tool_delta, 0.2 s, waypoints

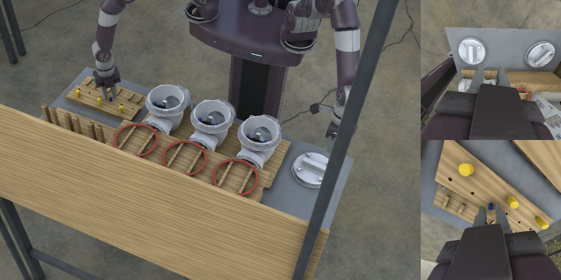R -356 1512 1537, 2 100 1, -93 2 -36, 24. L 424 1276 1088, 0 100 0, -55 0 -83, 30. Base. Camera 1559, 2 76 65, 100 -3 0

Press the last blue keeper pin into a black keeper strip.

R500500505500500500500 B500500500
